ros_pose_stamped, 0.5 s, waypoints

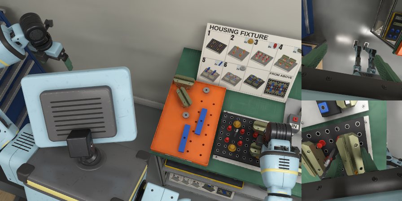R 427 -548 88, 0 1 -100, -100 -4 0, 41. L 414 293 361, 0 0 -100, 0 -100 0, 110. Base. Camera -37 -343 1294, 40 22 -89, 35 -93 -8
right_pose: {position: {x: 0.4273, y: -0.5481, z: 0.0884}, orientation: {x: -0.722, y: 0.692, z: 0.002, w: 0.003}}
right_gripper: {position: 0.0407}
left_pose: {position: {x: 0.4137, y: 0.2926, z: 0.3614}, orientation: {x: -1.000, y: -0.001, z: 0.000, w: 0.000}}
left_gripper: {position: 0.1100}
base: {forward: 0.0000, left: 0.0000, turn_left: 0.000}

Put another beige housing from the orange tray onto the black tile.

right_pose: {position: {x: 0.4269, y: -0.5474, z: 0.0777}, orientation: {x: -0.723, y: 0.691, z: 0.002, w: 0.003}}
right_gripper: {position: 0.0007}
left_pose: {position: {x: 0.4135, y: 0.2927, z: 0.3614}, orientation: {x: -1.000, y: -0.001, z: 0.000, w: 0.000}}
base: {forward: 0.0000, left: 0.0002, turn_left: 0.000}
